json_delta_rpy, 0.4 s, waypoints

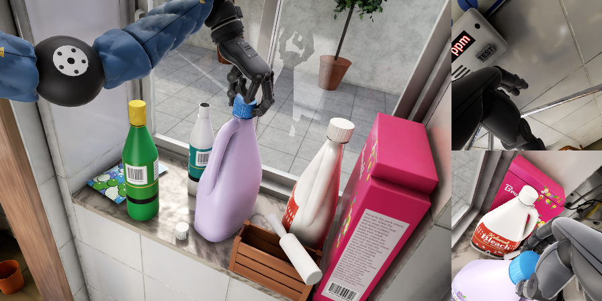R 540 -629 355, 3 2 -100, -19 -98 -3, 38, tips 10 15 122, 25 68 123, 6 71 122, -14 43 56. L 476 254 477, 0 0 -100, -100 0 0, 96, tips 17 13 122, 29 -106 123, 6 -107 125, -18 -107 121. Camera -23 -793 630, 78 28 -56, 40 -91 11

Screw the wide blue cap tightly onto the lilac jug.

{"right": {"position": {"x": -3.7, "y": -1.9, "z": 0.7}, "rotation": {"roll": 0.3, "pitch": 1.4, "yaw": 4.5}, "grip": 0.24, "thumb": {"thumb_x": 7.8, "thumb_y": 34.2, "thumb_z": -7.7}, "index": {"index_x": -0.9, "index_y": -11.3, "index_z": -2.6}, "middle": {"middle_x": 0.0, "middle_y": -12.8, "middle_z": -3.5}, "ring": {"ring_x": 0.1, "ring_y": 0.0, "ring_z": -0.1}}, "left": {"position": {"x": 2.3, "y": -3.8, "z": -0.2}, "rotation": {"roll": 0.1, "pitch": 0.0, "yaw": 0.0}}}
